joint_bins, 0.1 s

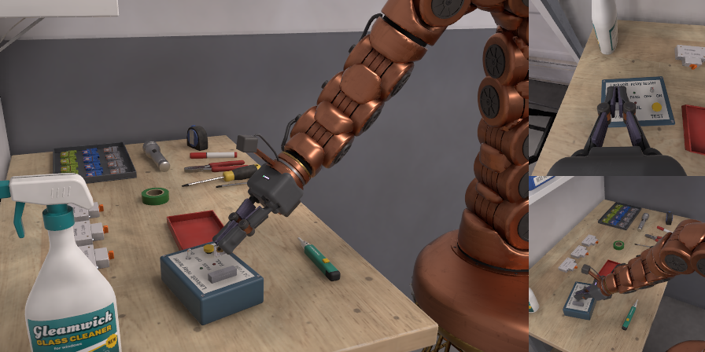R joints -32 3 -7 36 -48 -12 -140, 444 367 109, 43 67 -61, 84 -55 -1, 4. Torso joints 569. Camera 118 972 472, 38 -86 -35, -91 -41 1

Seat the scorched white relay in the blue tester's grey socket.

128 129 127 128 128 127 129 0 128
